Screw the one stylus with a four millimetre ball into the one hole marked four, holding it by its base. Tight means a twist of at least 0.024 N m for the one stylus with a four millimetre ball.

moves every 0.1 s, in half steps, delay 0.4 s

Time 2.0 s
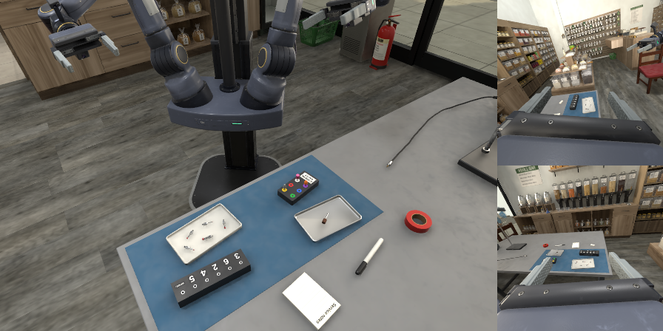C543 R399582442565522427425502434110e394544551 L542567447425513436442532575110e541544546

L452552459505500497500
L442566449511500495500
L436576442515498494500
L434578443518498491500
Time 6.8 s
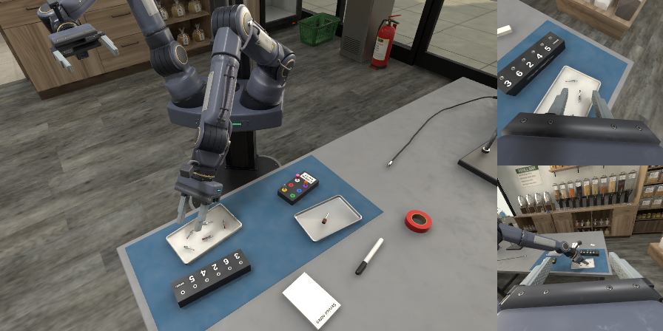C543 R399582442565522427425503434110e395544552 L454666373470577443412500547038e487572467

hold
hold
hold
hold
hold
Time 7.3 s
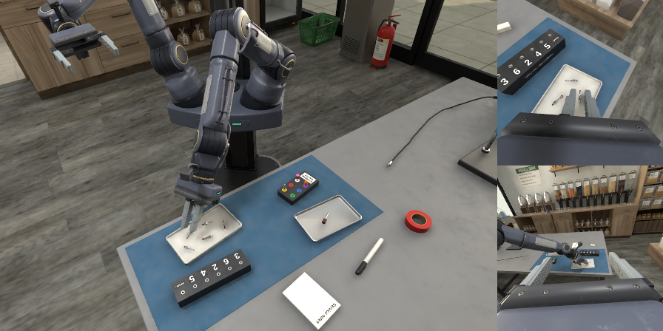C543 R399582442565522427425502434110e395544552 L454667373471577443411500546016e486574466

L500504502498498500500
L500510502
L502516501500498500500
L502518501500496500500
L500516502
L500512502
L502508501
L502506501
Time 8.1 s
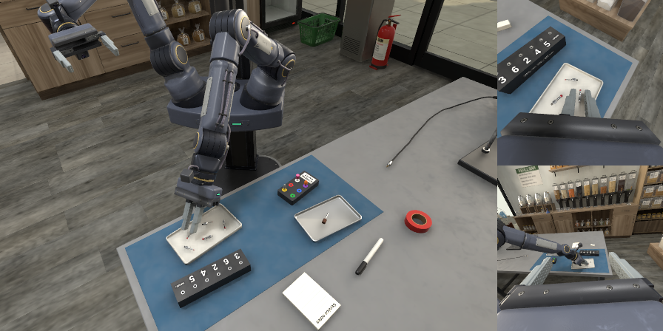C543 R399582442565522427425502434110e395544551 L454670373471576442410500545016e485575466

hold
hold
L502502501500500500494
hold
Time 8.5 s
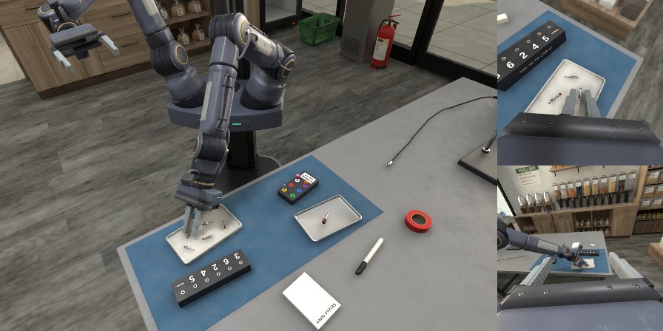C543 R399582442565522427425502434110e395544551 L454673373472576442410500543016e485577464

L502502501500500500494
hold
L502502501500500500497
hold
L502502501502500500497
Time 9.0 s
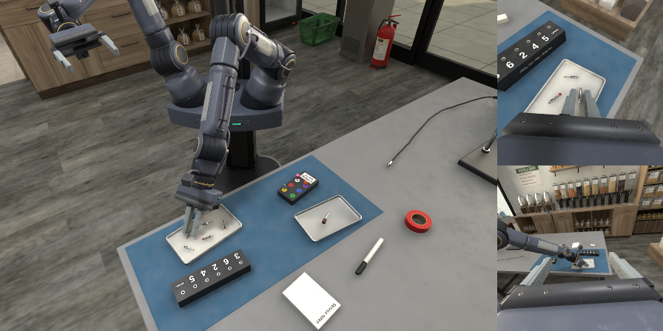C543 R399582442565522427425502434110e395544551 L453673373472576441410500544012e485577464

L502502501502500500497
L502502501500500500497
hold
hold
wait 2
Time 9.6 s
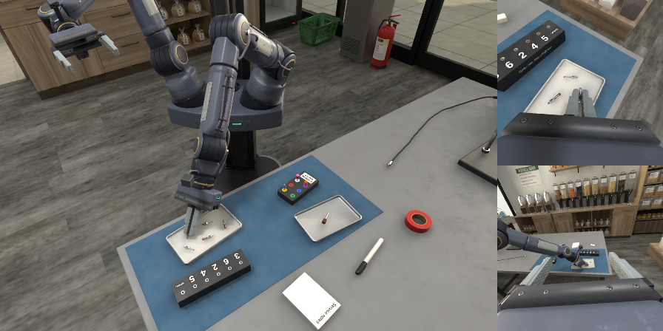C543 R399582442565522427425502434110e395544551 L453673373472576442410500544006e485577464

hold
L502494501
L502484501
L502472501
L502468501
L500472502
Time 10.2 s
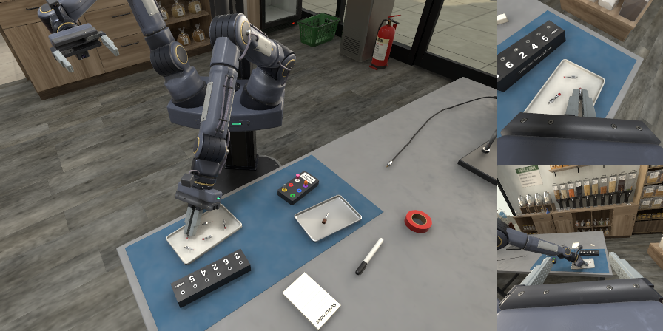C543 R399582442565522427425502434110e395544551 L453673373472576442410500544006e486577464

L502480501
L502488501
hold
hold
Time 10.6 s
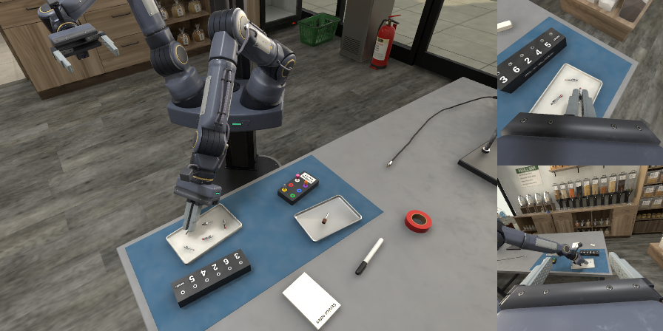C543 R399582442565522427425502434110e395544552 L454667373472576442410500544006e485574467

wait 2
L511496503
L524494504496500501500
L545492505491500504500
L560492509485498508500
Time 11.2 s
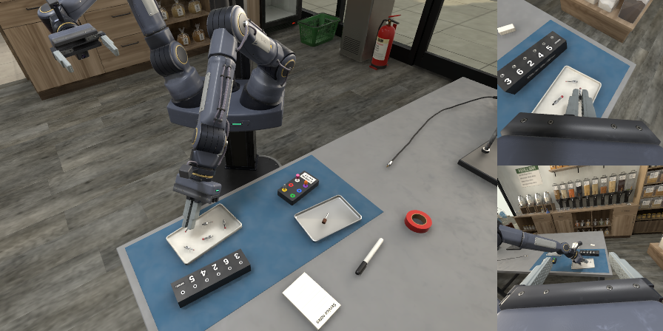C543 R399582442565522427425502434110e395544551 L454666373472576442410500544006e484573468

L573492510480488511500
L575490510476476510500e655508467
L568488507479462507500e581508486
L558492508485454506500e510500499
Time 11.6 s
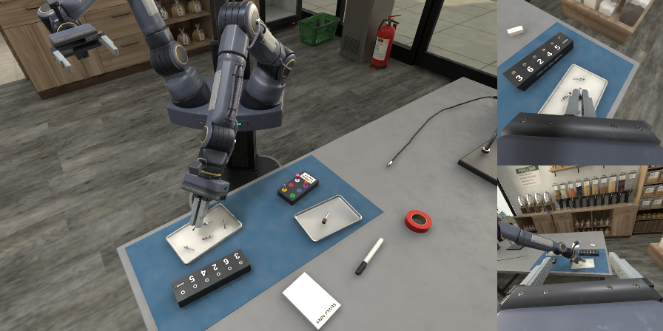C543 R399582442565522428425503434110e395544551 L460665374471573438410501543006e492570466

L560500509494448501500e472494505
L562504509502446500500
L560506507510444499500
L555508507515446502500
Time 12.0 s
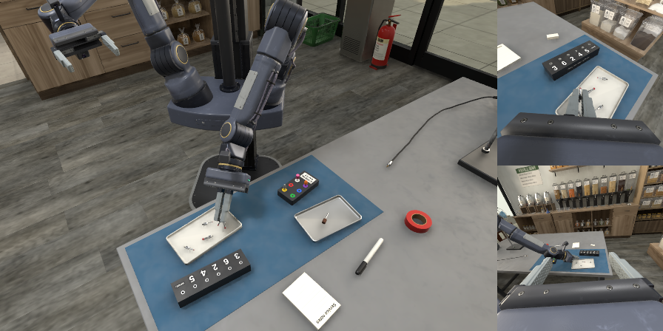C543 R400582442565522428425502434110e395544551 L476663375482561423403500523006e521569460

L549510506519448503500
L545514507520450507500
L539524509519458510500
L539532509517468508500
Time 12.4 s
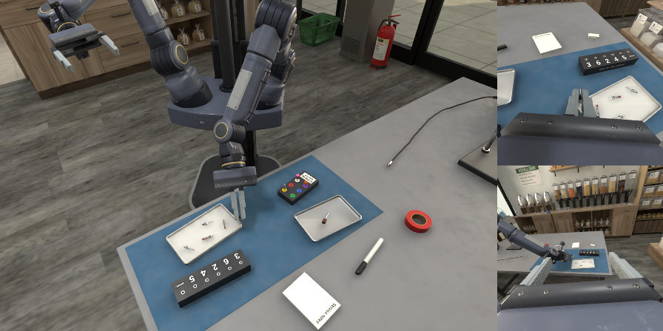C543 R399582442565522428425502434110e395544551 L489664377514563424402500482006e515568462

L528532505510482506500
L513528503
L504518501500500500500
L502506501500500500510
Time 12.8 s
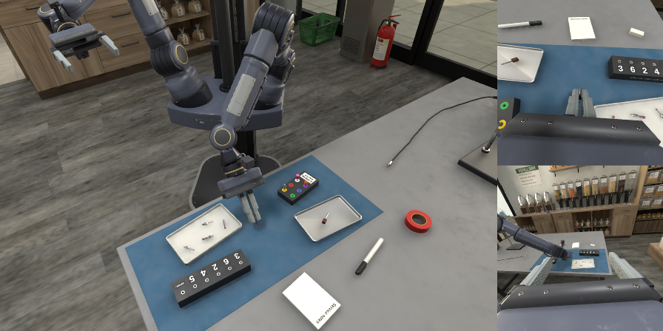C543 R399582442565522427425502434110e395544551 L499669378533574442413500450006e513571459

hold
hold
hold
hold
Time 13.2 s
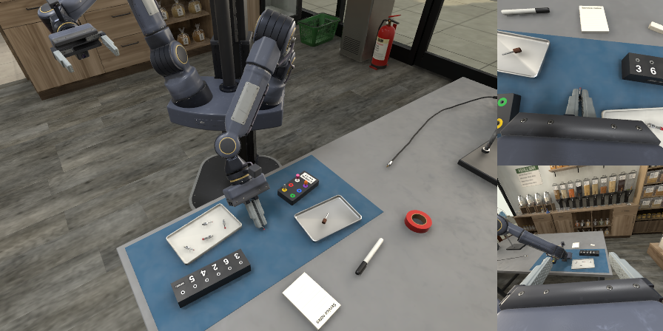C543 R399582442565522427425502434110e395544551 L501674379535577446416500446006e514575457

L502500501
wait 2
L502498501502500501500
L502496501507500504500
L502492501515500509500
L502492501522500515500
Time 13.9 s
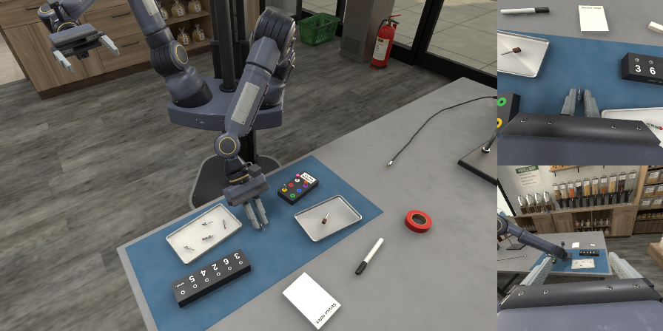C543 R399582442565522427425502434110e395544551 L501674379535577446416500446015e514575456

L500492502530500519500
L500494502535502522500
L500496502537502524500
L500498502537500524500
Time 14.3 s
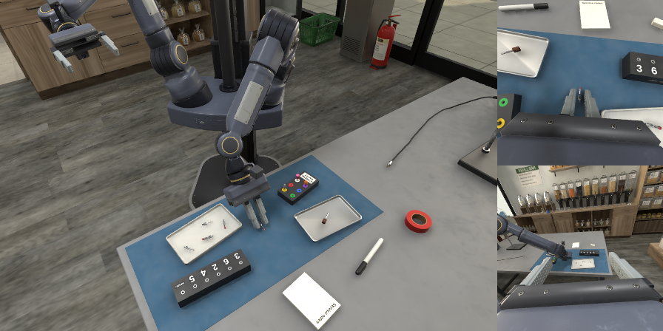C543 R399582442565522428425502434110e395544551 L502673379532581451416500446016e517575456

L500500502537500524500
L501502504537500524500
L501504504537500524500
L500504502535500524500
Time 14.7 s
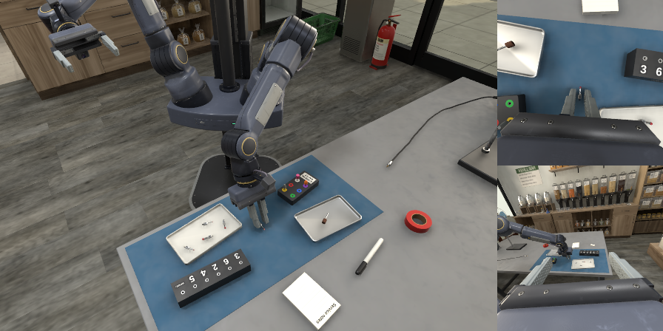C543 R400582442565522427425502434110e395544551 L501672379518595473416501446016e528580453

L500508502530500519500
L501510504522502515500
L501510504512500507500e493546487
L500508502504500501494
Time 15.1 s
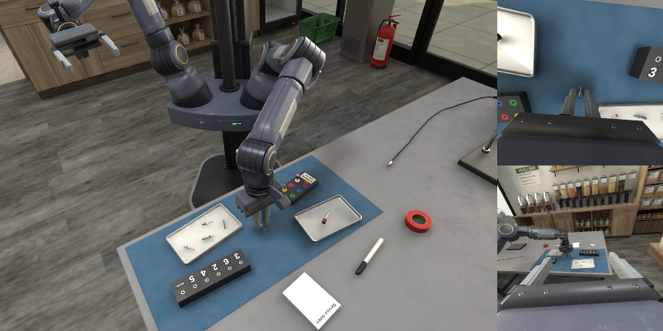C543 R400582442565522427425502434110e395544551 L501673379501600500416501446016e532592448

L500504502500500500500
L500504502500500500494
hold
L500504502500500498496
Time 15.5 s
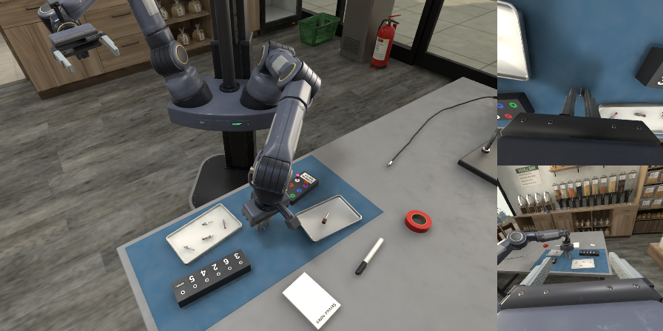C543 R400582442565522427425502434110e395544552 L501675379489598518415500447016e530605443

L502504501498500499497
L503504503500500500497
hold
hold
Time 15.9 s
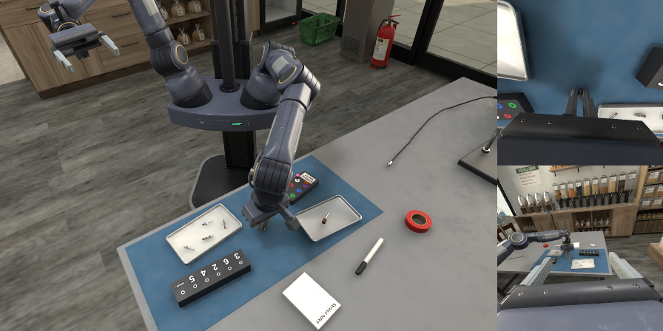C543 R400582442565522427425502434110e395544551 L501675379489598518415500447009e530606443

hold
L502496501
L502486501
L500476502
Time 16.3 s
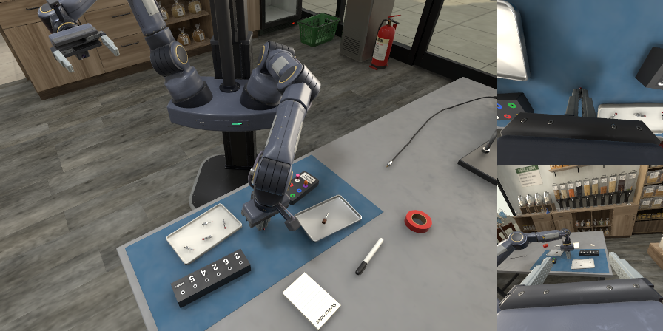C543 R400582442565522427425502434110e395544551 L501675379489598518415500447006e530606443

L500468502
L500472502
L500478502
L500488502
hold
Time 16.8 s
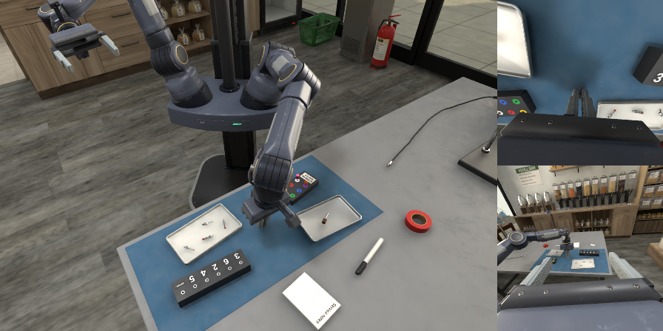C543 R400582442565522428425502434110e395544552 L501672379489598518415500447006e530605443

hold
L500488500498500499500
L497478497495500497500
L489472488486500493500
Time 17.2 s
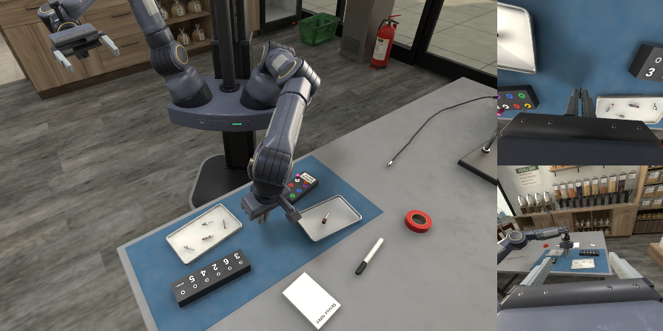C543 R400582442565522427425502434110e395544552 L501668379489598518415500447006e529603444

L483472482476500487500
L481472476466502482500
L479476472462502479500
L476478471459500477500
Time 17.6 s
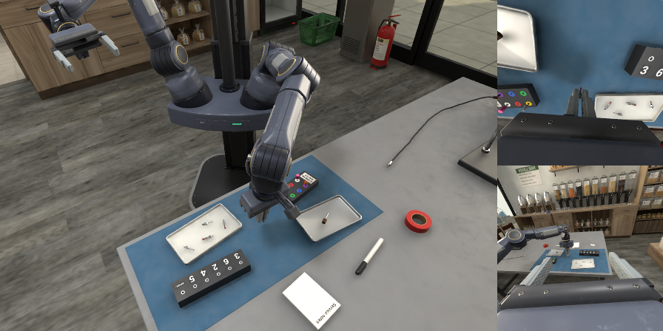C543 R400582442565522427425502434110e395544552 L501665378491598515415500447006e529601444

L476480469462502479500
L473482466462502479500
L472484462461502477500
L470486462459502477500
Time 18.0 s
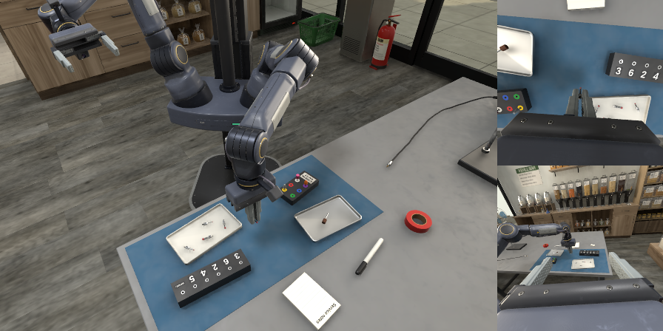C543 R400582442565522427425502434110e395544552 L496660372505599490415499448006e528591448

L470488462462500479500
L472490462461500477500
L469492458459502477500
L469494460461502477500
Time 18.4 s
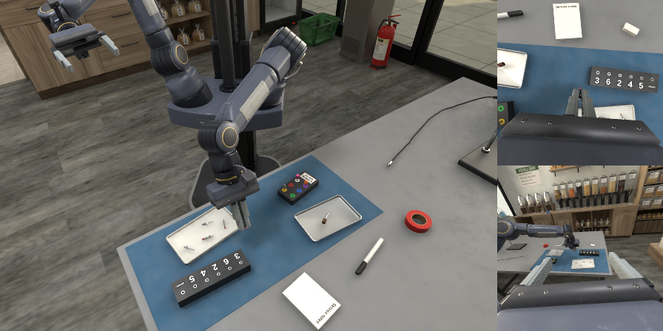C543 R400582442565522427425502434110e395544552 L490656364521590462414499449006e520584450

L470496462461500477500
L470500462461500477500
L472502462461500477500
L474504463461500477500
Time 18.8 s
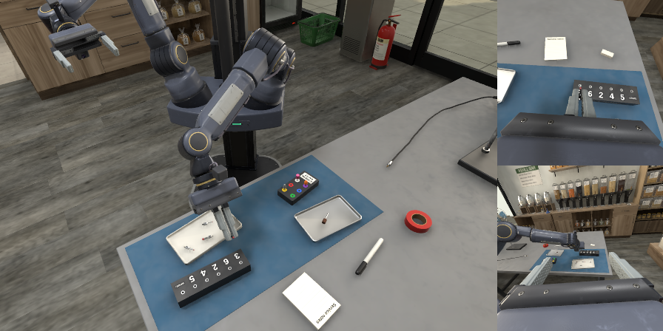C543 R399582442565522427425502434110e395544552 L483655355534570438413498450006e507584451

L472508464464500478500
L472518462471502483500
L472528464481502488500
L484530477490500494500
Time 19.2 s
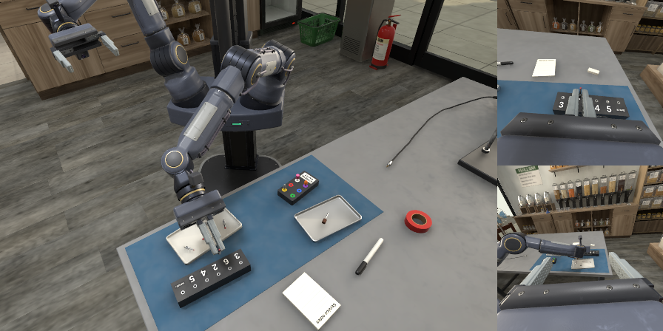C543 R399582442565522427425502434110e395544552 L476655346545543421413499451006e492594451

L496528491
L504514499
hold
hold
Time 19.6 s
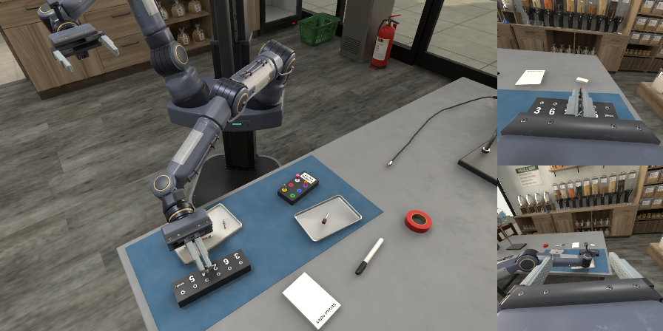C543 R399582442565522427425502434110e395544552 L469660338548522415413500451006e481616451

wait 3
L504498501
hold
L505500503
hold
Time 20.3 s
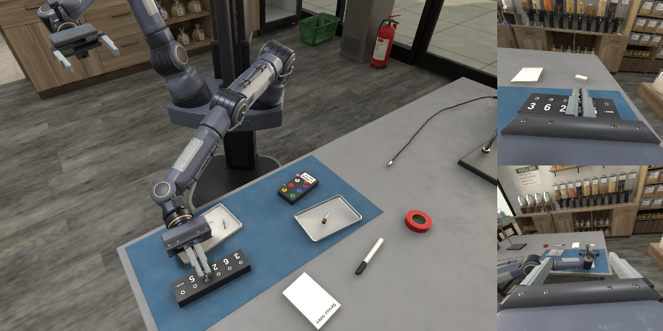C543 R399582442565522427425502434110e395544552 L469663337548521415413500451006e480625451

hold
hold
hold
hold
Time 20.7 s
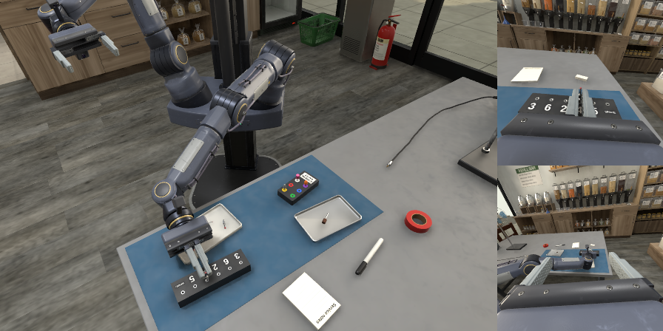C543 R399582442565522427425502434110e395544552 L470663337548521415413500451006e480625451

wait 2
L500500502
L499502502
L499504504
L501504504
L502504501
hold
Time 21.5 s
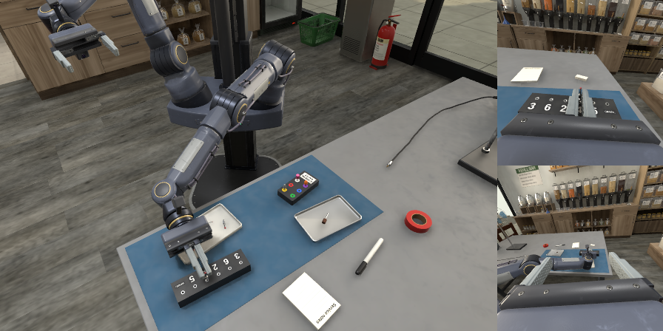C543 R399582442565522427425502434110e395544552 L469663337548521415413500451006e480625451

L502502501
hold
L502500501
L502502501
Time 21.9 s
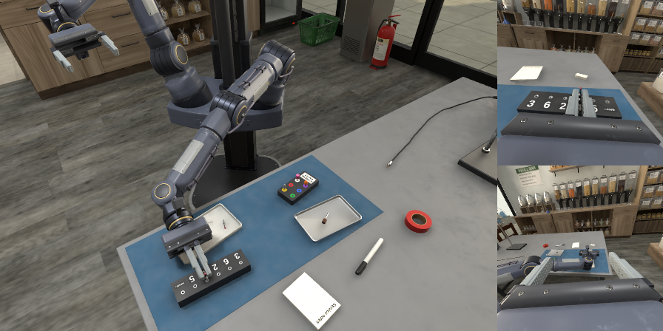C543 R399582442565522427425502434110e395544552 L469664337548521415413500451006e480627451

hold
hold
L500502502500506500500
L500502502500512500500
L500500500500520500500
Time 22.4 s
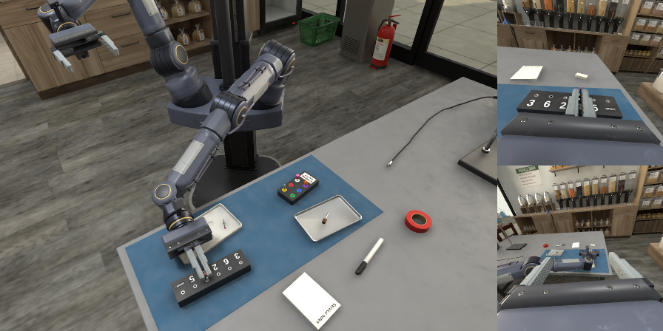C543 R399582442565522427425502434110e395544552 L469665337548521415413500451006e480628451

L500500500500526502500
L500500500500530502500e511434503
L500500502502532500500
L500500502502532500500
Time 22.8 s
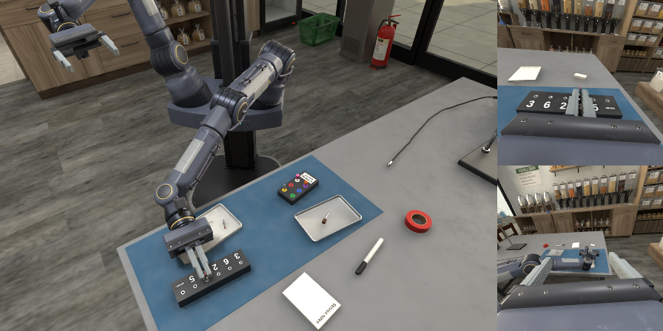C543 R399582442565522427425502434110e395544551 L469665337544520413411500455006e481622450

L500500502500530500500
L500500502500532500500
L502502501502532500500
L502502501502528500500e554482484
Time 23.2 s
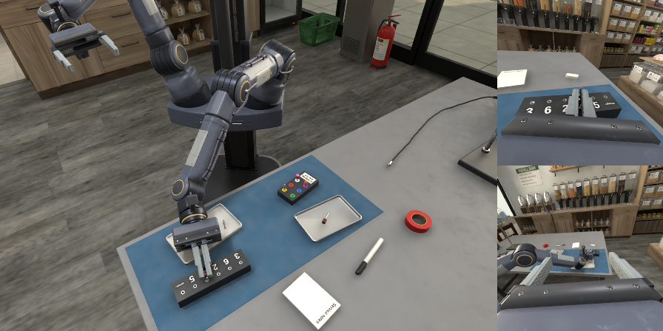C543 R399582442565522427425502434110e395544551 L469665337524520405403500475006e484608451

L500502502502526500500e567490479
L500502502502520500500
L500502502502514500500e541500490
L500498502
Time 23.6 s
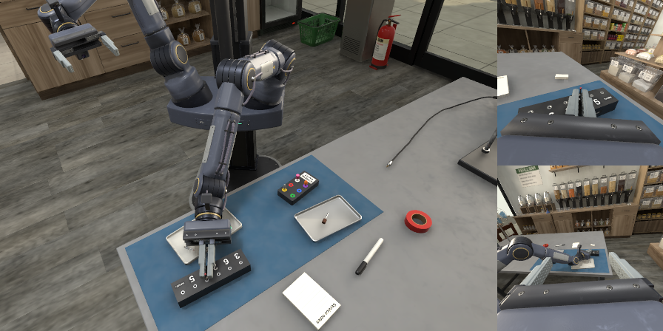C543 R399582442565522428425502434110e395544551 L469665337500520402400500500006e489601450

L500494502500502500500e519500495
hold
hold
hold
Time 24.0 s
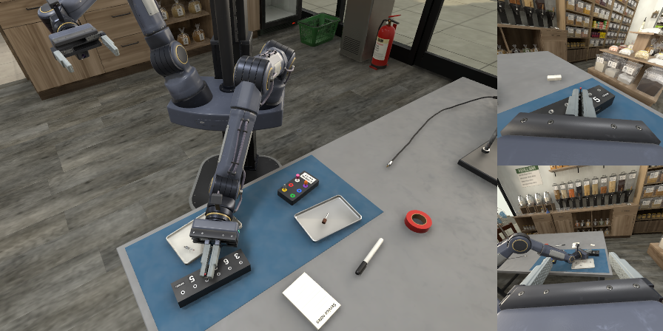C543 R399582442565522427425502434110e395544551 L469665337485521403401500516006e500599447

L500494502500500500512
hold
hold
hold
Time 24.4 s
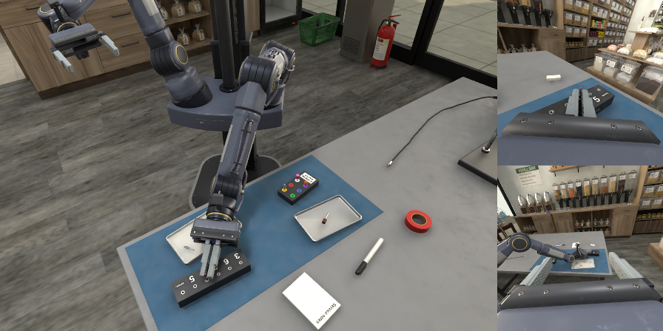C543 R400582442565522428425502434110e395544552 L469665337484521404401500517006e503599446

hold
L502496501498496500500
L502496501500490500500e492504500
L502496500500482500500e482508503
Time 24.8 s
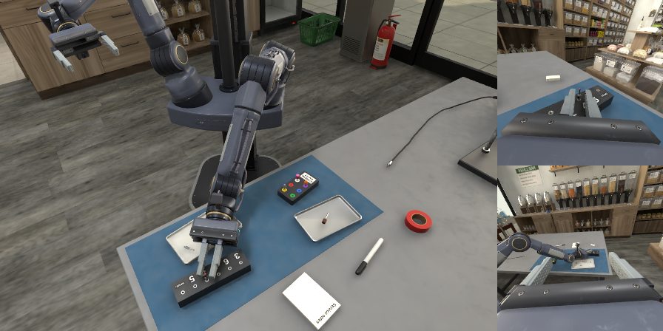C543 R399582442565522427425502434110e395544552 L469664338484521404401500517018e503598446

L504496499502474500500
L502496501510468499500
L502496501519466501500
L502496500526468504500
